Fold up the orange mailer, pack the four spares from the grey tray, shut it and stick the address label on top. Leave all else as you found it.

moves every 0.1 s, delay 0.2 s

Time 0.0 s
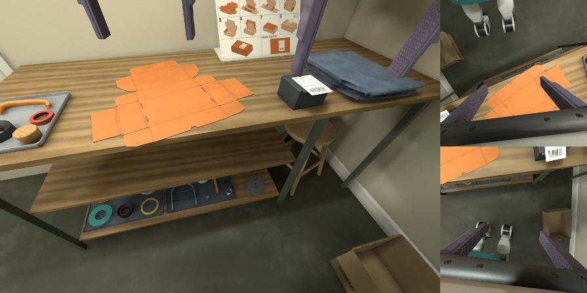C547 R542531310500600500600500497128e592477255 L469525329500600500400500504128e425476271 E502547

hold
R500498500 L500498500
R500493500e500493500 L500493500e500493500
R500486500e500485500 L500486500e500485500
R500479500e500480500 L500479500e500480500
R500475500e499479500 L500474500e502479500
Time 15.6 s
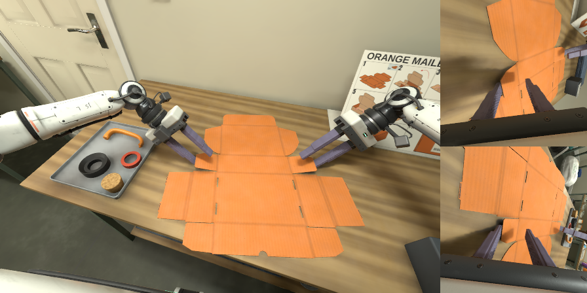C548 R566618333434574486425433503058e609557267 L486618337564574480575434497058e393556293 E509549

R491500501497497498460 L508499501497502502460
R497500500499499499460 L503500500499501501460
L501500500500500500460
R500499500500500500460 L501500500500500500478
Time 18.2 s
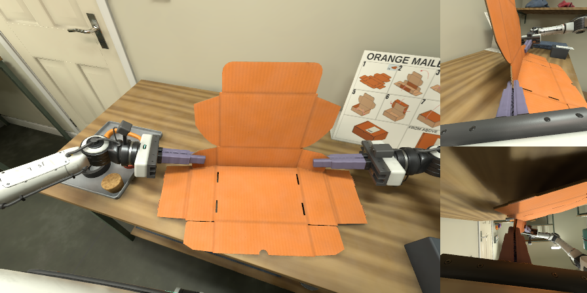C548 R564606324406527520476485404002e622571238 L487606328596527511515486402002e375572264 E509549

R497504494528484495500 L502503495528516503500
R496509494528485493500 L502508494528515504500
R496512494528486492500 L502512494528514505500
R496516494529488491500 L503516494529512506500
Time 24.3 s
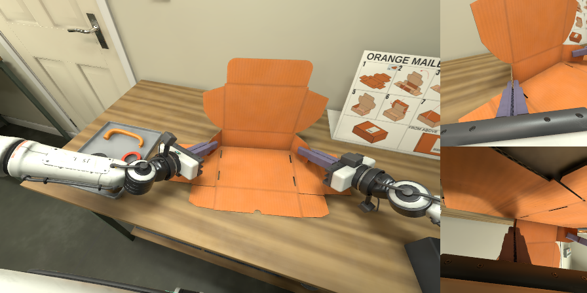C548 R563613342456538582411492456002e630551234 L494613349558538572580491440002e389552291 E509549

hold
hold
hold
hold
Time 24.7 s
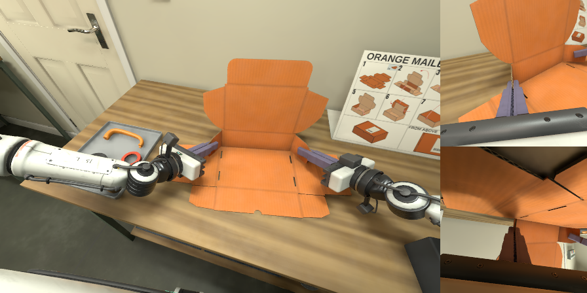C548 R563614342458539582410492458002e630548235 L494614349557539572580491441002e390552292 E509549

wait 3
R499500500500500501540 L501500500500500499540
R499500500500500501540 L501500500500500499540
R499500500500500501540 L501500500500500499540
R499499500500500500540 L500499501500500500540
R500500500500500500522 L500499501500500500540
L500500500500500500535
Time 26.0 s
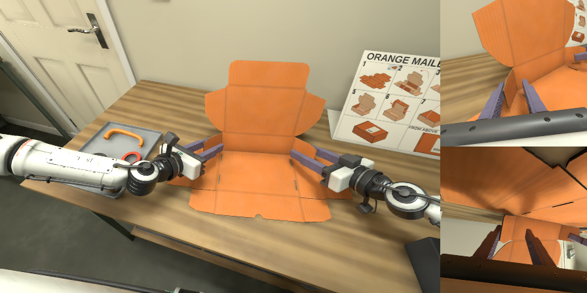C548 R562614342458538582410491458058e630549235 L494614349557539572580491441042e390552292 E509549

hold
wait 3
R502499499500499500500 L497500500
R507497498500498501500 L491499499500502499500
R511496496501496502500 L486497498500504499500
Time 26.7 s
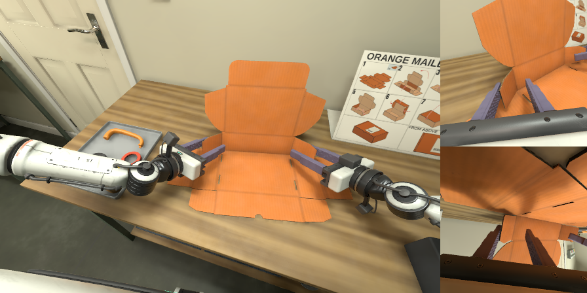C548 R562614342458538582410491458058e630549235 L494614349557539572580491441058e390552292 E509549

R514498496500496501500 L486496498500504499500
R515500496498498499500e501517477 L488496498499503499500
R511496497499498500500e499517479 L490496498
R511494496499499500500e499513482 L491495498499502500500
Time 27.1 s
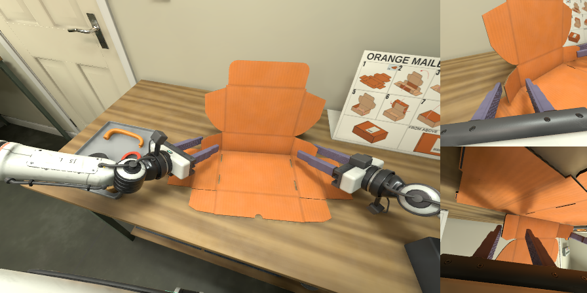C548 R567613340453538580412490453058e631554228 L489613348561538569577490437058e384551287 E509549

R509493496499499500500e500506487 L491495498499502500500
R509494497499499501500e500503491 L490495498499502500500
R509494496499498501500 L490495498499502500500
R511492492497493498500 L487490497500506501500
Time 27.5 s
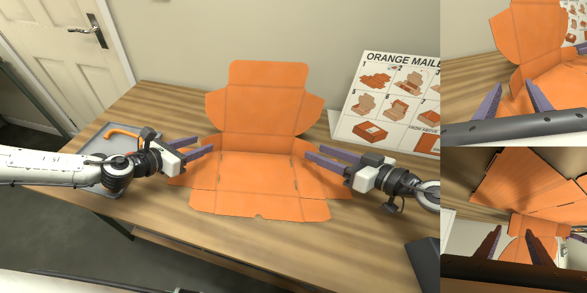C548 R572611338452540578413489452058e630559220 L484610347563539567576489436058e379548283 E509549

R512488487495488494500 L484484495503511503500
R508489486495486492500 L487483496506513504500
R501495489496486492500 L495488498508513504500
R497499492497487492500 L501491500509513503500
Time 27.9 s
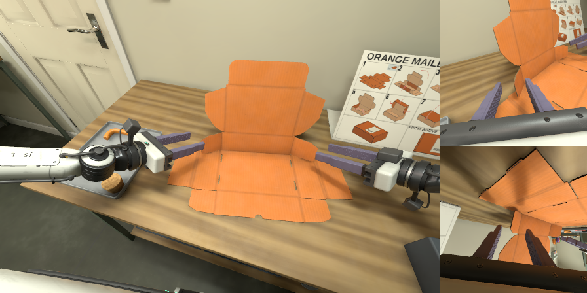C548 R577607334445546569419490442058e631557217 L478605346569539561568493427058e373544276 E509549

R497499493497487492500 L501492501509512503500
R497499492497486492500 L499492501509512504500
R497499491497485491500 L499492501510514505500
R497499491497484490500 L499491500511515505500
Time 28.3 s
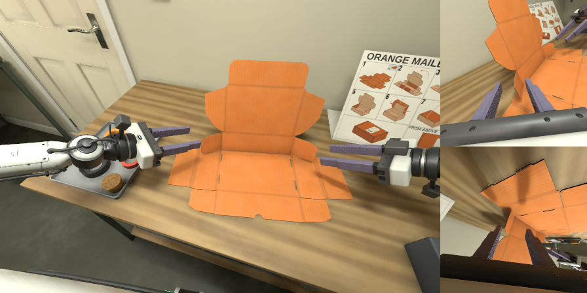C548 R576606330438557555432496427058e631555220 L478601345578536551553506415058e370547270 E509549

R496499490496483490500 L500488500511515504500
R497499488496481488500 L501486500513518505500
R497499485496475485500 L500484500517524506500
R496499482496471483500 L498485498519528508500
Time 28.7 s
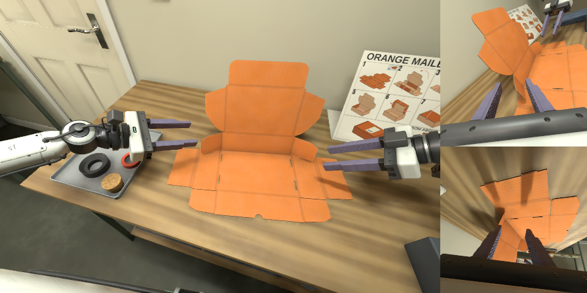C548 R574605326436568536452501412058e630557227 L478597345585535538531524408058e370555267 E509549

R496501482498469483500 L497489493519529510500
R497504482502469485500 L496495485516529512500
R497507482505469487500 L494503475512529516500
R497509482507469489500 L492513466509528520500e509488518
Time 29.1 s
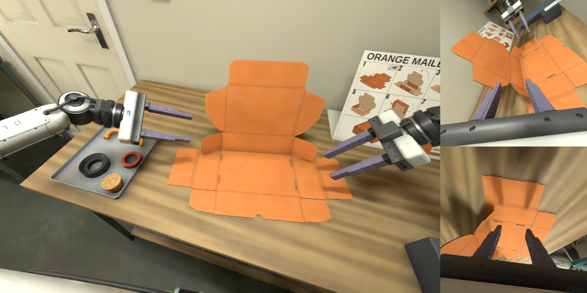C548 R573605319446584507494505400058e627557239 L477592343591540512489551414058e374558272 E509549

R496509483508469490500 L491521458506527523500
R496510484509469491500 L491524456506526524500
R496510485509469492500 L495525460508524524500
R496511485509469492500 L500525468511523522500
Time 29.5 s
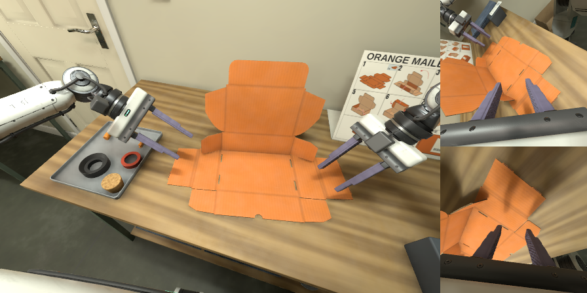C548 R571609311460592495541513410058e625557244 L473598328574566483441549436058e377554279 E509549

R496511485509469491500 L506523475514522521500
R496510486509469491500 L511522479516521519500
R497509486509470491500e502497498 L513521481517520518500
R497510486509470492500 L514521483518520518500
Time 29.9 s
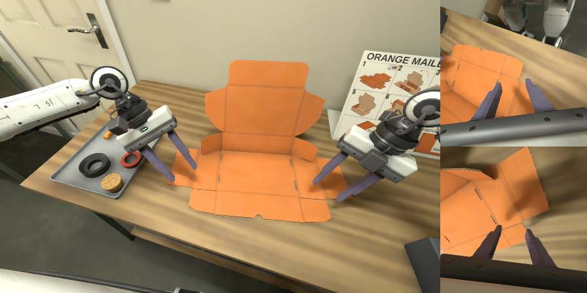C548 R570614305476597493579515441058e624558245 L474608315541589478411534470058e383552286 E509549

R496510487509469492500 L514519485519521518500
R496508490508475493500 L512515489515517514500
R498503495504487496500 L506507494507509507500
hold
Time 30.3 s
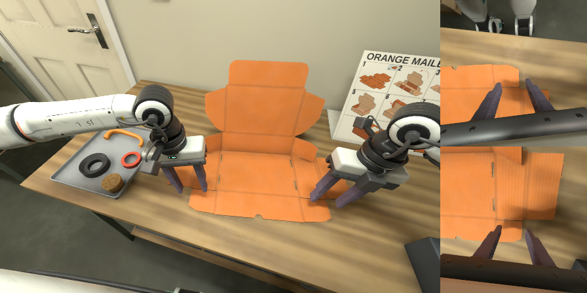C548 R568618299491600499598509484058e625557244 L480617308511599496401512505058e396552296 E509549

hold
R500500500
hold
hold
L500501499
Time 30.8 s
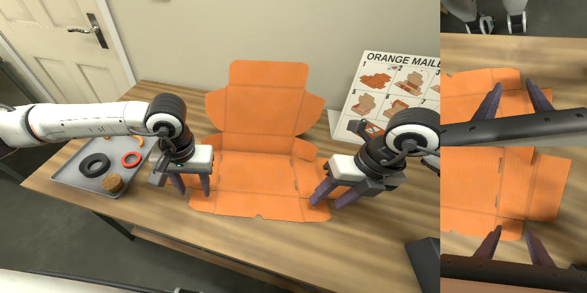C548 R568618298493600501599507491058e625557244 L481618307508600499401508510058e401552299 E509549

R501501500
hold
hold
hold
R501510495 L501510495
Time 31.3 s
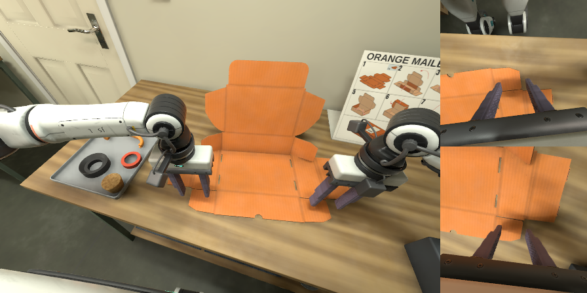C548 R568619298493600501599507490058e625557244 L481618307508600499401508510058e401552299 E509549

R501519492 L502519491
R500517493 L503518493
R498510498 L503511498
R496505500 L504505500
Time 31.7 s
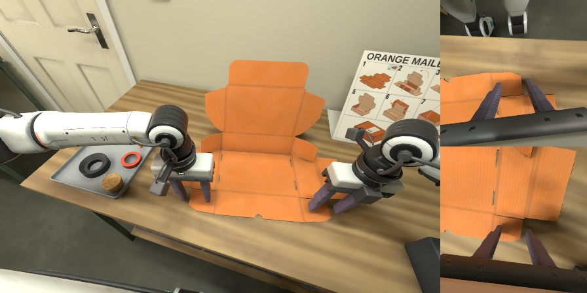C548 R568624296493600501599507490058e625558242 L481623304508600499401508510058e401555299 E509549

R494502501 L505502500
R493502501 L508502500
R493501501 L509502499500500499500e505499503
R494501500
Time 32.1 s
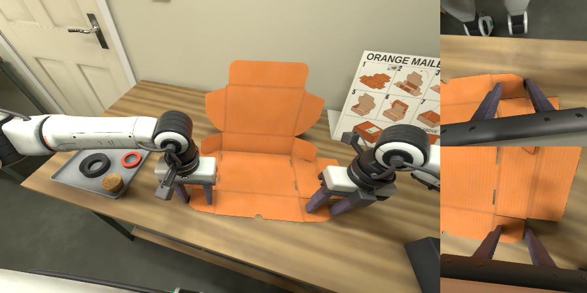C548 R567625296494600501599506490059e625560243 L482625304506600499401507510059e403556299 E509549

L504501500
R498498500500500502500 L503498500
R498494500 L504494500500500497500
R496489500501500504500 L504489500500500495500
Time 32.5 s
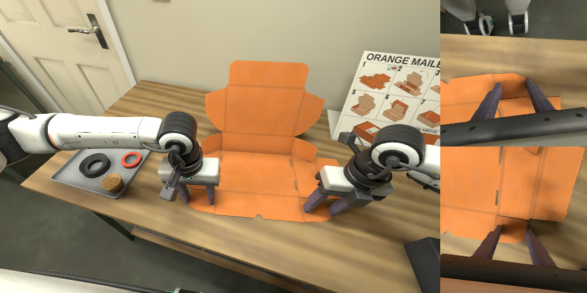C548 R566625296493600501599507490059e624560244 L484625304506600499401506509059e405555300 E509549

R494485500501500506500 L505485500499500494500
R492481501501500509500 L508481499499501490500
R490478501501499513500 L511478499499500486500
R486477501502499518500 L514477498499500483500
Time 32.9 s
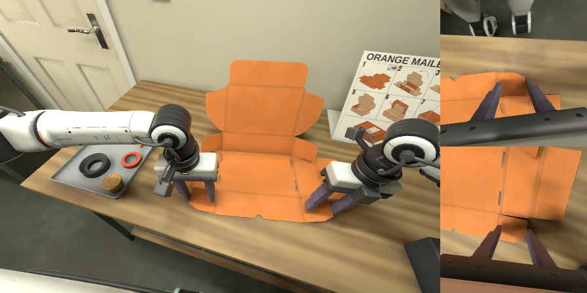C548 R565620296488599501599512490060e625559242 L484621304511599499401512509060e402554299 E509549

R486480501502500520500 L514480499499500480500
R500491500506502521500 L500491500502499478500
R514502499510503521500 L485502502505496477500
R520510497511505520500 L480510501507495478500
